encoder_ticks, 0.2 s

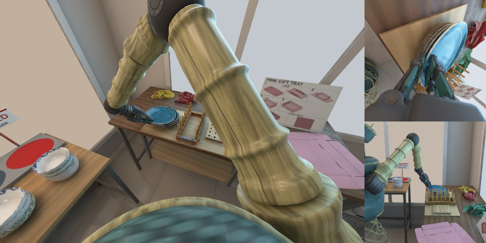R joints 131 -15 37 94 -66 -69 51, 735 86 92, 31 -56 -77, 37 -67 64, 12. Torso joints 557. Base. Head -11 43. Camera 131 -16 611, 72 -14 -68, -19 -98 0
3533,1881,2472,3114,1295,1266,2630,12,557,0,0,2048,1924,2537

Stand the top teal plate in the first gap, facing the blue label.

3526,1875,2482,3110,1276,1235,2644,0,557,0,0,2048,1924,2537
